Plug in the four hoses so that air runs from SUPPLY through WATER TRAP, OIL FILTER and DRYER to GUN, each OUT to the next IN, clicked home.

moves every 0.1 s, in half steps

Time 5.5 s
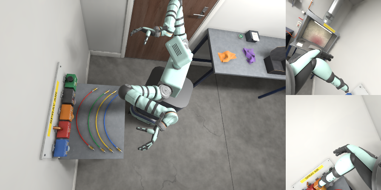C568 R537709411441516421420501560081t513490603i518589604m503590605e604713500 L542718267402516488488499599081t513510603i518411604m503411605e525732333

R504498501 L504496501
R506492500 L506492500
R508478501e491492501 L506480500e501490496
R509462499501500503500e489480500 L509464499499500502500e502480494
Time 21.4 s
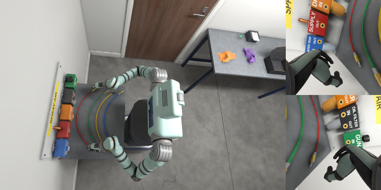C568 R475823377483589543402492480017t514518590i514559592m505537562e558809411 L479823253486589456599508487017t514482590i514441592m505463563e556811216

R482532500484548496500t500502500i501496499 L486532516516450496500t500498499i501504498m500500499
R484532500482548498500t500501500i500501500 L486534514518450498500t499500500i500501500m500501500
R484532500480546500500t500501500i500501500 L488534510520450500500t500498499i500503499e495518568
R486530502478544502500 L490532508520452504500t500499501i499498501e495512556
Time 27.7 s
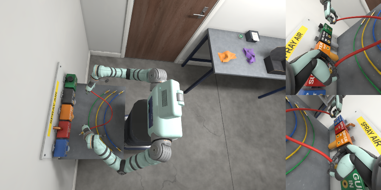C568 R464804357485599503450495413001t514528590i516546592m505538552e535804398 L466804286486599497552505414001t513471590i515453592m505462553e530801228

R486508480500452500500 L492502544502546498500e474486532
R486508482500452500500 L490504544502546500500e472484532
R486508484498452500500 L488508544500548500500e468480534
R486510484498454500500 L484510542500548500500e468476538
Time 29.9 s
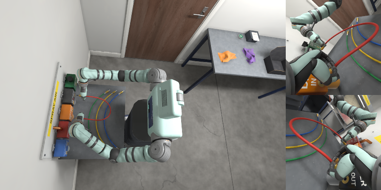C568 R454813348487599495501495400001t514528590i516546592m505538552e522796389 L454813307488599505501505400001t513471590i515453592m505462553e517791246

R490496498 L490496496
R488496498 L488498498
R488496498 L488496500
R488496500 L488496500
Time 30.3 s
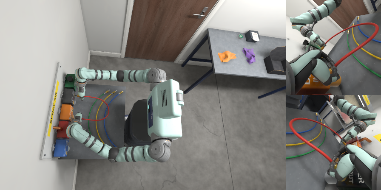C568 R451813348487599495501495400001t514528590i516546592m505538552e520794388 L451813306488599505501505400001t513471590i515453592m505462553e515789247

R492496502 L492496500
R496496504 L496496500
R492496502 L492498500
R484496500 L484498500
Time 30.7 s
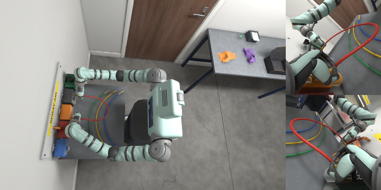C568 R449812349487599495501495400001t514528590i516546592m505538552e518792387 L449813307488599505501505400001t514471590i515453592m505462553e514787248

R482498500 L482498498
R484500500 L482498498
hold
R494498500
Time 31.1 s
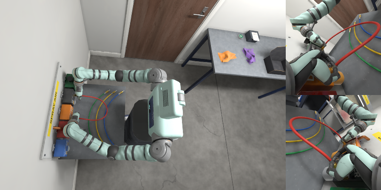C568 R447812348487599495501495400001t516528590i516546592m505538552e517791386 L447813307487599505501505400001t516471590i515453592m505462553e513785250

hold
hold
hold
hold
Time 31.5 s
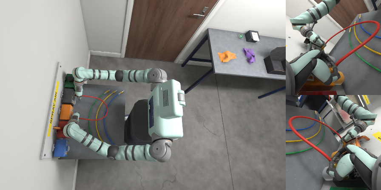C568 R447812349486599495501495400001t516528590i516546592m505538552e517790386 L447813307487599505501505400001t516471590i515453592m505462553e513785250

hold
hold
hold
Rt501518490i504483488m500500501 L488500496t501482491i504517488
R494500502t502523485i505479483 L482500496t501478486i505521483
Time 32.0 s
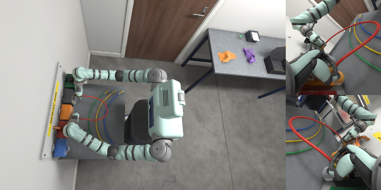C568 R447812349486599495501495400001t516529590i516546592m505538553e517790386 L447813307487599505501505400001t516471590i516453592m505462553e513785250

R492500502i505479482 L478500494t502477485
R490500500i505478482 L474498492i505522482
R484500498m500500499 L474498496
R480500500
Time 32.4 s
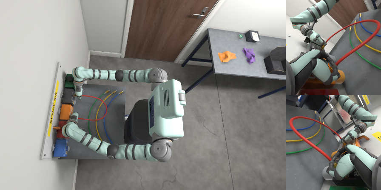C568 R446812349486599495501495400000t516529590i516546592m505538553e516790385 L445813307487599505501505400000t516470590i516453592m505462553e512783251

R476498500 L486498496
R474500502 L490498496
R478500500 L492500496
R486498498
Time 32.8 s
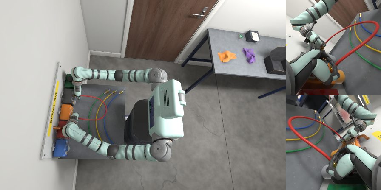C568 R445812349486599495502495400000t517529590i516546592m505538552e515788385 L446813307487599505501505400000t515470590i516453592m505462553e512783251

R492498498 L494498498
R498498498 L496498498e498498490
R500498498 Le498496490
L496498496
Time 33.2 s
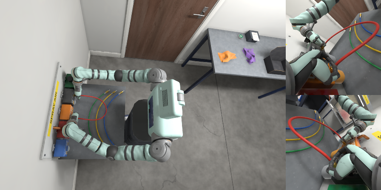C568 R445812349486599495501495400000t517529590i516546592m505538552e515789385 L446813307487599505501505400000t516470590i516453592m505462553e512784249

hold
hold
R502498498 L502498496
R506498498 L506498496
R502498498 L502498498
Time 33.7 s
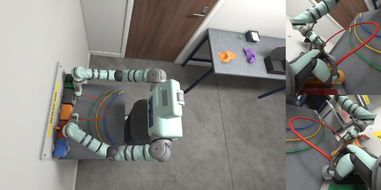C568 R445813349487599495501495400000t516529590i516546592m505538552e516790386 L446813307487599505501505400000t515470589i516453592m505462553e512784249

R496496498 L496496498
L496496498
hold
R496498498 L496498498
